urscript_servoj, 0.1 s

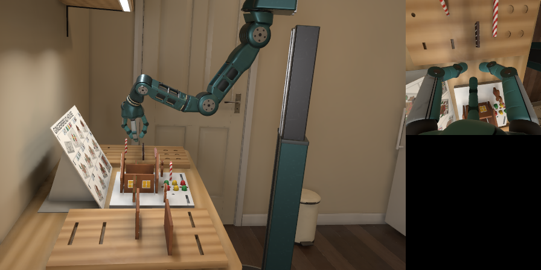R joints -23 27 85 -32 -87 -152, 533 102 140, -9 -22 -97, -96 27 3, 28, tips 0 -22 153, 19 11 153, -19 11 152. Torso joints 816. Base. Camera 64 1557 513, 12 -97 -22, -99 -14 7
servoj([-0.4016, 0.4659, 1.4881, -0.5586, -1.5113, -2.6578])
rq_move(207)
set_thumb([0.000, -0.022, 0.153])
set_index([0.019, 0.011, 0.153])
set_middle([-0.019, 0.011, 0.152])
set_torso([0.816])
set_base([0.000, 0.000, 0.0000])

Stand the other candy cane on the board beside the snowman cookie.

servoj([-0.2925, 0.5498, 1.3233, -0.5068, -1.4191, -2.7421])
set_base([0.000, 0.000, -0.0001])
